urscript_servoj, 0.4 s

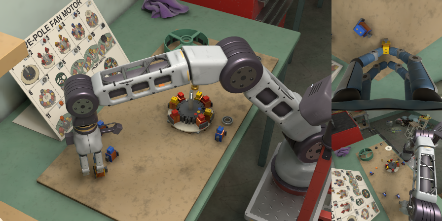R joints -43 34 64 0 80 -93, 792 448 66, 2 3 -100, -72 70 0, 10, tips 18 -14 147, 18 12 147, -18 9 145, -18 -6 145. Torso joints 138. Base. Camera 240 1013 1005, 35 -63 -70, -88 -48 -1
servoj([-0.7513, 0.5883, 1.1176, 0.0039, 1.4016, -1.6206])
rq_move(235)
set_thumb([0.018, -0.014, 0.147])
set_index([0.018, 0.012, 0.147])
set_middle([-0.018, 0.009, 0.145])
set_ring([-0.018, -0.006, 0.145])
set_torso([0.138])
set_base([0.000, 0.000, 0.0000])

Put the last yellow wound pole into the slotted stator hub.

servoj([-0.7373, 0.4277, 1.2673, 0.0097, 1.4128, -1.7863])
rq_move(255)
set_thumb([0.018, -0.003, 0.142])
set_index([0.018, -0.003, 0.140])
set_middle([-0.018, 0.000, 0.141])
set_ring([-0.018, 0.004, 0.140])
set_base([0.000, 0.000, -0.0002])
